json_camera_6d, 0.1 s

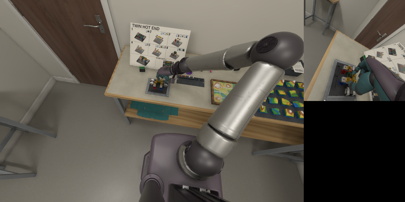R 67 -135 845, -2 44 90, -86 -46 20, 11, tips 15 29 124, 15 65 126, 6 44 74, -10 40 66, -22 39 60. Base. Camera 791, 0 -47 -88
{"arm": {"position": [0.067, -0.135, 0.845], "rotation": [-0.505, 0.772, -0.386, -0.863, -0.463, 0.202], "gripper": 0.011, "thumb": [0.015, 0.029, 0.124], "index": [0.015, 0.065, 0.126], "middle": [0.006, 0.044, 0.074], "ring": [-0.010, 0.040, 0.066], "little": [-0.022, 0.039, 0.060]}, "base": [0.000, 0.000, 0.000]}

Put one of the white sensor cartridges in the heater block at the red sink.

{"arm": {"position": [0.066, -0.161, 0.836], "rotation": [-0.399, 0.857, -0.325, -0.917, -0.372, 0.145], "gripper": 0.011, "thumb": [0.015, 0.029, 0.124], "index": [0.015, 0.066, 0.126], "middle": [0.006, 0.044, 0.074], "ring": [-0.010, 0.040, 0.066], "little": [-0.022, 0.039, 0.060]}, "base": [0.000, 0.000, 0.000]}
